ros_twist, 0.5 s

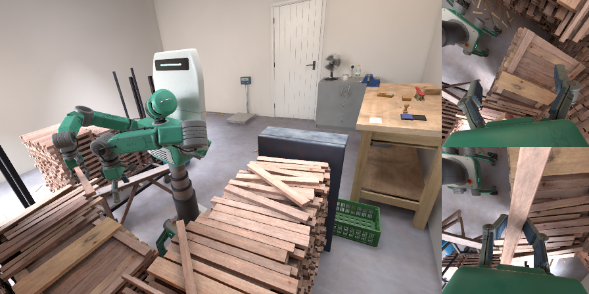R 512 -53 1031, 0 0 -100, 99 -11 -1, 30. L 448 274 1053, 0 0 -100, 65 76 0, 116. Base. Camera 675 1123 1568, -63 -65 -43, -67 73 -11

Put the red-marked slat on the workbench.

right_twist: {linear: {x: 0.000, y: -0.004, z: 0.000}, angular: {x: 0.00, y: 0.00, z: 0.00}}
right_gripper: {position: 0.001}
left_twist: {linear: {x: 0.000, y: -0.004, z: 0.001}, angular: {x: 0.00, y: 0.00, z: 0.00}}
left_gripper: {position: 0.116}
cmd_vel: {linear: {x: -0.237, y: -0.001}, angular: {z: 0.112}}
